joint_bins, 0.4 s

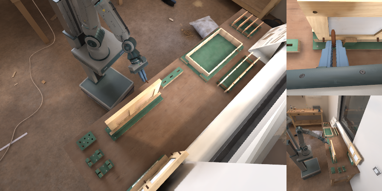R joints -26 1 -30 131 -39 11 40, 528 -58 226, 63 -17 -76, -16 -98 8, 6. Torso joints 472. Base. Camera 755 -457 1041, -19 34 -92, 81 59 5

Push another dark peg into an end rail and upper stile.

124 138 132 117 119 124 160 0 128 128 128 128
